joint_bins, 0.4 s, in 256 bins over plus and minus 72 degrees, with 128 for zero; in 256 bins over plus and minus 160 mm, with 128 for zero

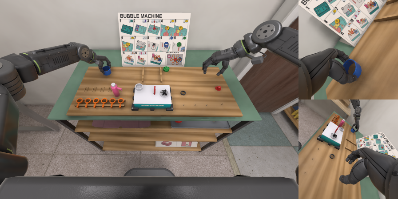R joints 96 63 -96 87 121 -65 -52, 539 -287 160, 0 0 -100, 36 93 0, 44, tips 12 11 104, 20 68 105, 6 68 106, -8 34 55, -18 33 50. L joints 90 39 -111 62 100 -34 0, 685 265 50, 0 -1 -100, -94 35 0, 44, tips 13 -13 105, 20 -69 105, 5 -70 105, -8 -34 50, -18 -33 44. Torso joints 683. Base. Head 0 54. Camera 127 0 522, 58 0 -82, 0 -100 0

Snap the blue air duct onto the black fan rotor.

128 128 128 128 128 128 128 138 128 128 128 128 128 128 128 128 128 128 128 128 128 128 128 138 131 125 155 120 127 137 91 128 128 128 128 128 128 128 128 128 128 128 127 128 128 128 128 128 128 128 128 128
